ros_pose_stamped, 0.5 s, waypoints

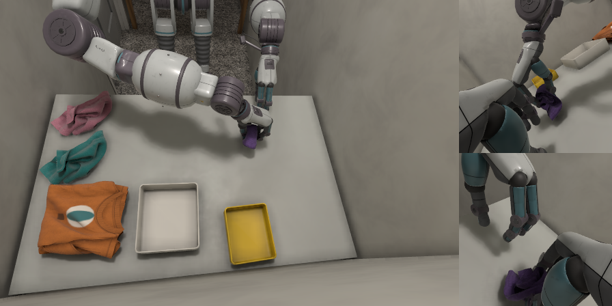R 616 198 59, 11 -1 -99, 1 100 -1, 14, tips 21 37 154, 30 71 155, 6 70 155. L 488 251 74, 37 -4 -93, -92 10 -37, 42, tips 21 -27 153, 30 -89 155, 6 -89 155. Base. Camera 1018 -44 822, -40 18 -90, 15 98 13
right_pose: {position: {x: 0.6159, y: 0.1981, z: 0.0592}, orientation: {x: 0.004, y: 0.998, z: -0.003, w: 0.055}}
right_gripper: {position: 0.0136}
right_thumb: {thumb_x: 0.0213, thumb_y: 0.0368, thumb_z: 0.1539}
right_index: {index_x: 0.0301, index_y: 0.0713, index_z: 0.1547}
right_middle: {middle_x: 0.0057, middle_y: 0.0702, middle_z: 0.1553}
left_pose: {position: {x: 0.4880, y: 0.2505, z: 0.0739}, orientation: {x: -0.655, y: 0.731, z: -0.140, w: 0.129}}
left_gripper: {position: 0.0415}
left_thumb: {thumb_x: 0.0212, thumb_y: -0.0271, thumb_z: 0.1533}
left_index: {index_x: 0.0298, index_y: -0.0890, index_z: 0.1549}
left_middle: {middle_x: 0.0058, middle_y: -0.0891, middle_z: 0.1548}
base: {forward: 0.0000, left: 0.0000, turn_left: 0.000}

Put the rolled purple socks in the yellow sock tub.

right_pose: {position: {x: 0.6179, y: 0.1976, z: 0.0686}, orientation: {x: 0.003, y: 0.999, z: -0.003, w: 0.055}}
right_gripper: {position: 0.0000}
right_thumb: {thumb_x: 0.0213, thumb_y: 0.0408, thumb_z: 0.1532}
right_index: {index_x: 0.0300, index_y: 0.0697, index_z: 0.1541}
right_middle: {middle_x: 0.0058, middle_y: 0.0683, middle_z: 0.1547}
left_pose: {position: {x: 0.4879, y: 0.2504, z: 0.0738}, orientation: {x: -0.655, y: 0.731, z: -0.140, w: 0.129}}
left_gripper: {position: 0.0416}
left_thumb: {thumb_x: 0.0212, thumb_y: -0.0272, thumb_z: 0.1532}
base: {forward: 0.0002, left: 0.0000, turn_left: 0.000}
